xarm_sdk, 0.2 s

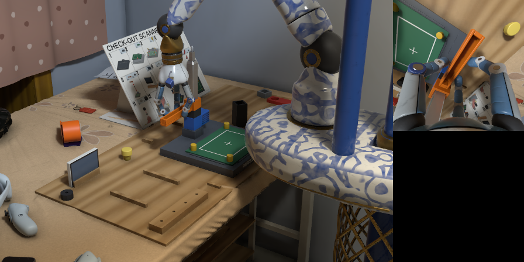R 491 12 139, -6 1 -100, 100 -4 -6, 41, tips 0 -29 147, 24 14 146, -25 14 146. Base. Camera -429 1369 829, 48 -77 -42, -85 -53 -1
arm.set_servo_cartesian([491.3, 11.6, 138.5, -176.6, -0.5, 87.7])
arm.set_gripper_position(245)
arm.move_thumb(0.0, -29.0, 146.7)
arm.move_index(24.1, 14.2, 146.4)
arm.move_middle(-24.6, 14.3, 146.5)
base.move(0.0, 0.0, 0.0)

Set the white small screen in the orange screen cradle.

arm.set_servo_cartesian([491.3, 13.2, 141.8, -176.6, -0.5, 87.7])
arm.set_gripper_position(250)
arm.move_thumb(0.0, -29.3, 146.6)
arm.move_index(24.6, 14.4, 146.5)
arm.move_middle(-25.0, 14.4, 146.4)
base.move(0.3, -0.1, 0.0)
